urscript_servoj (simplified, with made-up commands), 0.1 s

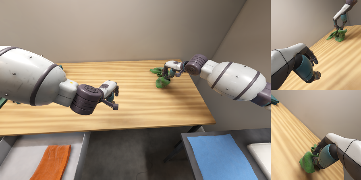R joints 71 56 -66 103 50 -43 27, 765 -225 957, 18 8 -98, 89 42 19, 4, tips 24 49 152, 31 73 155, 6 74 154. L joints -53 135 40 140 16 -65 114, 542 121 994, 20 -4 -98, -97 16 -21, 30, tips 21 -33 153, 30 -83 154, 6 -84 154. Torso joints 526. Base. Head 0 49. Camera 159 0 1498, 66 0 -75, 0 -100 0
right: servoj([1.2335, 0.9723, -1.1484, 1.7959, 0.8780, -0.7582, 0.4663])
right: rq_move(247)
right: set_thumb([0.024, 0.049, 0.152])
right: set_index([0.031, 0.073, 0.155])
right: set_middle([0.006, 0.074, 0.154])
left: servoj([-0.9197, 2.3590, 0.6954, 2.4423, 0.2785, -1.1286, 1.9879])
left: rq_move(190)
left: set_thumb([0.021, -0.033, 0.153])
left: set_index([0.030, -0.083, 0.154])
left: set_middle([0.006, -0.084, 0.154])
set_torso([0.526])
set_base([0.000, 0.000, 0.0000])
set_head([0.0000, 0.8505])

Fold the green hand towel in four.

right: servoj([1.2403, 0.9863, -1.1291, 1.8352, 0.8728, -0.7690, 0.4817])
right: rq_move(255)
right: set_thumb([0.026, 0.081, 0.137])
right: set_index([0.029, 0.049, 0.144])
right: set_middle([0.007, 0.062, 0.148])
left: servoj([-0.9201, 2.3585, 0.6950, 2.4427, 0.2776, -1.1286, 1.9881])
left: set_thumb([0.022, -0.033, 0.153])
set_base([0.000, 0.000, -0.0001])
